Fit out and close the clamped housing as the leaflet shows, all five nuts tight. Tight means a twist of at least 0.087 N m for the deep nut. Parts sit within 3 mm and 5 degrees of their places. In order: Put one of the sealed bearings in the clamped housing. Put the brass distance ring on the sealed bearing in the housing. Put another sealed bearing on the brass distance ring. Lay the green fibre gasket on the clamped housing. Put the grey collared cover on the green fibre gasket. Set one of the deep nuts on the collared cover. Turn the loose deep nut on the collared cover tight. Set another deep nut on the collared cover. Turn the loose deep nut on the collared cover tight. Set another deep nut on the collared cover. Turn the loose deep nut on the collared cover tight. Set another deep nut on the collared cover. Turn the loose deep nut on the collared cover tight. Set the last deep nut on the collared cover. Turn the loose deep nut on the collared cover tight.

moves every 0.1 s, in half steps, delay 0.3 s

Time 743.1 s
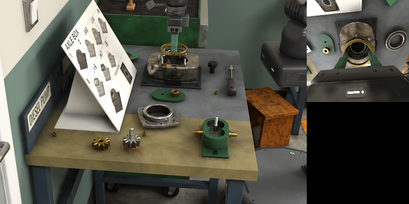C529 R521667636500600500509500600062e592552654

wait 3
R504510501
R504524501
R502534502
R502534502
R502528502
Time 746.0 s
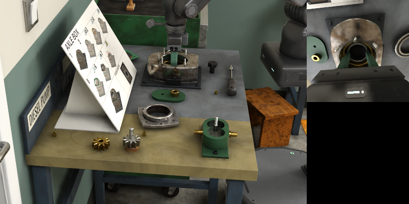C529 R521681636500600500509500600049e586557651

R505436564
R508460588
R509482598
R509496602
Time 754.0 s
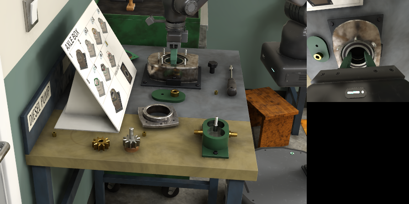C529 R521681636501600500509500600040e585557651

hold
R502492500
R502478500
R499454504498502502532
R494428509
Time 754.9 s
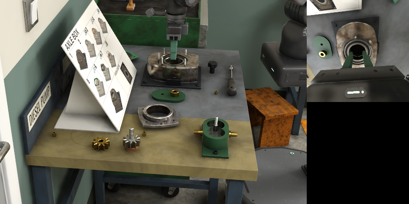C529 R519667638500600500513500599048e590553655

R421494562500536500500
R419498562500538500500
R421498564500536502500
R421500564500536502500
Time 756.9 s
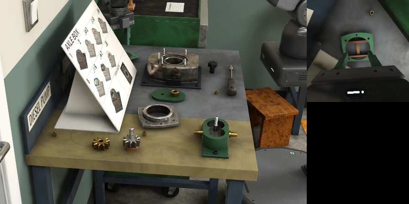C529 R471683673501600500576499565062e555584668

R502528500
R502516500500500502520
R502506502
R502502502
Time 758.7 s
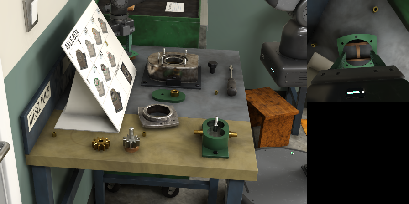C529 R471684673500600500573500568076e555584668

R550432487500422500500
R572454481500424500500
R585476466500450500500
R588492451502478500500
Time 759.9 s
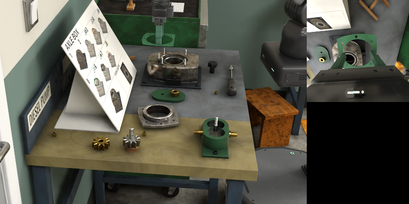C529 R512664645500600501510499600076e588553658

R524516477
R512516489
R505510497
R504504499
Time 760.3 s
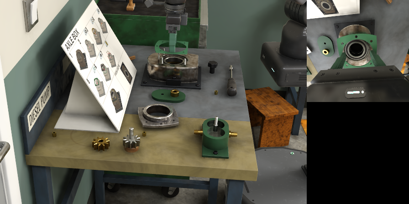C529 R521667636500600501510499600076e592552654

R502502502
hold
hold
hold
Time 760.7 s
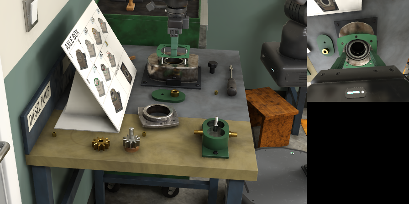C529 R521669636500600500510500600076e591552654

hold
hold
R502496502
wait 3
R502502502
R502504502498498500500
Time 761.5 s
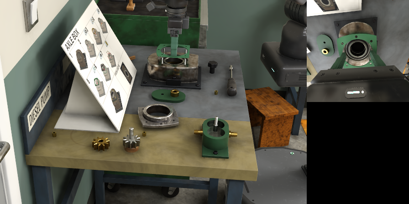C529 R521669636500600500510500600076e592552654

R502508502
R502508502
R502508502
R502508502
R502510502
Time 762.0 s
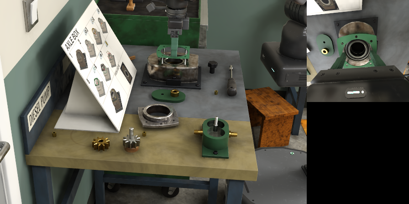C529 R521670636500600500509500600076e591553654

R500508502
R500508502
R502508502
R502510502
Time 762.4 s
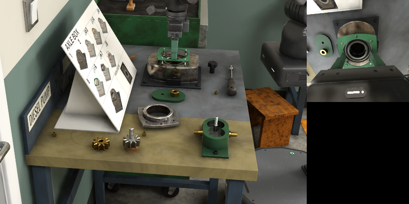C529 R521673636500600500509500600076e590554653

R502510500
R502508500
R502506502
R500504502
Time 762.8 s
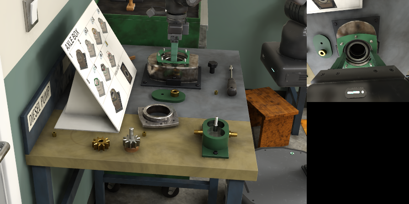C529 R521675636500600500509500600076e589554652

R500502502
hold
hold
R502500502500498500490
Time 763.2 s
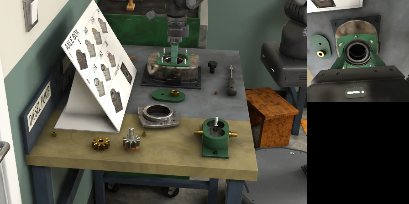C529 R521676636500600500509500600076e588555652

R502500502500498500490
R502500502500500500490
hold
R502500500500500500494
hold
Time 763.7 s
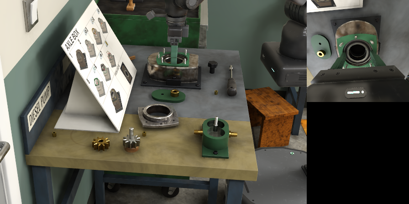C529 R521676636500600500508500600066e588555652

hold
hold
hold
hold
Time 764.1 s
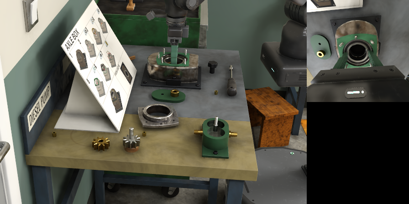C529 R521677636500600500508500600066e588555652

R502490502
R502474502
R498456488500496500478
R495438464500488500500
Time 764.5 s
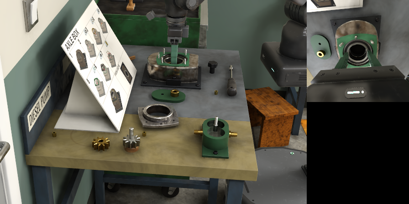C529 R521675636500600500508500600060e588555652

R489442437500476500500
R484464413500464500500
R480486398500456500500
R479494392500454500500
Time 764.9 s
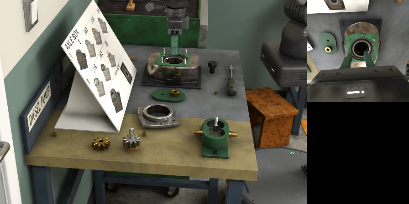C529 R519664625500600500495500600038e592553651

R480498394498454500500
R480500394498454500500
R482498394498454500500
R482498394498456500500
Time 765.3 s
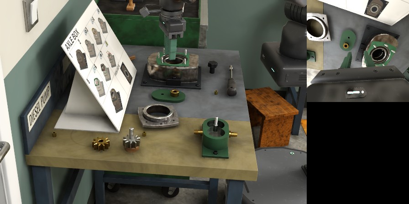C529 R514663601500600500461500592038e589560639

R480502396500456500500
R478508396500454500500
R483526408498462500500
R487548427498474500500
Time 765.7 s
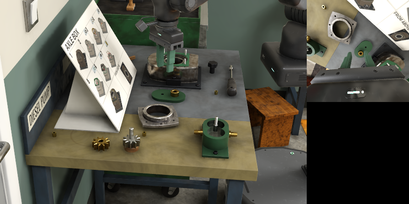C529 R510663580500600501435500576038e584572626

R490556451498486500500
R495552475
R501536494
R502518502
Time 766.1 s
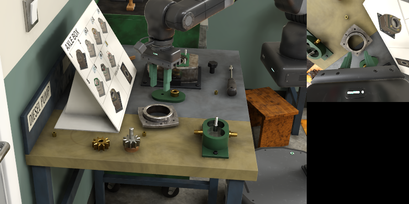C529 R507672563501600500420500560038e580588615

R502506502
hold
hold
hold
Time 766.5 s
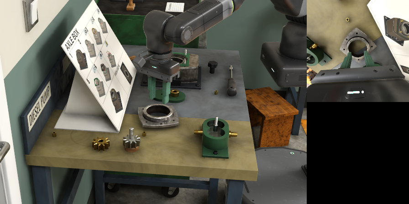C529 R507678562500600500420500560038e579590613

R500510502
R500524502
R500538502
R500542502
R502540502
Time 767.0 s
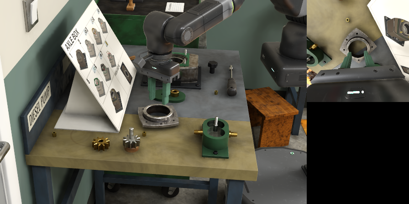C529 R507681562500600500420500560038e578592613

R502532502
R502522502
R502512502500500500530
R500504502
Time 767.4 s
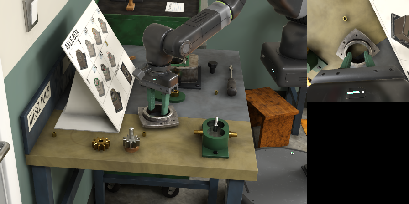C529 R507690562500600500420500560038e577596611

R500502502
hold
hold
hold
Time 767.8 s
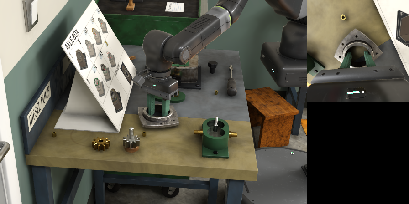C529 R507692562501600500420500560050e576597611

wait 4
R503498504
R503486504
R503468504
R500432502
R501406504500506502500
R503396514500524502500
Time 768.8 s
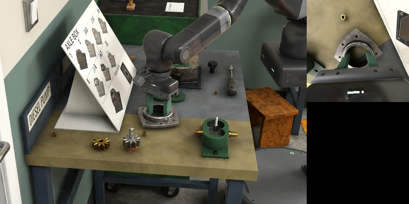C529 R507691562501600500420501560051e577596611

R508398529500542500500
R512412555498558500500
R516434576498570500500
R521460592500574500500
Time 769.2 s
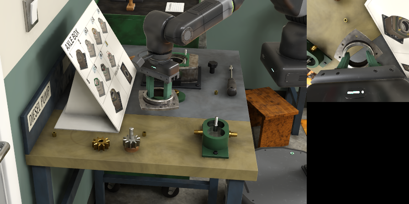C529 R507673564500600500428500570051e580585616

R523480599500574500500
R522492604500574500500
R522492604500574500500
R523492601500574500500
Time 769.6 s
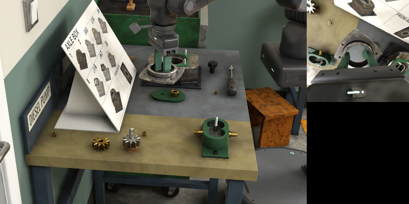C529 R511661584500600500480500598051e585569629

R523492601500574500500
R522494604500574500500
R522494604500572500500
R523496597500560500500
